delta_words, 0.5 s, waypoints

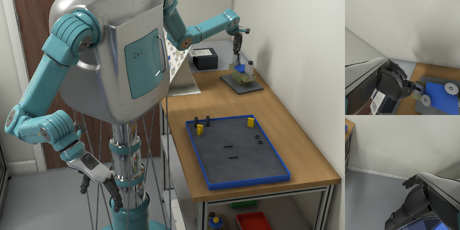R -196 795 893, 0 100 0, 86 0 -51, 96, tips 15 -12 123, 21 106 124, 4 106 125. L 308 881 2064, 0 100 0, -35 0 -94, 26, tips 16 -26 124, 23 -68 125, 7 -67 125. Base. Camera 1888, 0 52 85, 100 1 0

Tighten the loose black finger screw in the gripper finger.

R right 0 L right 1 tipaway 0 open 1t500500500i500500500m500500500 B500500500
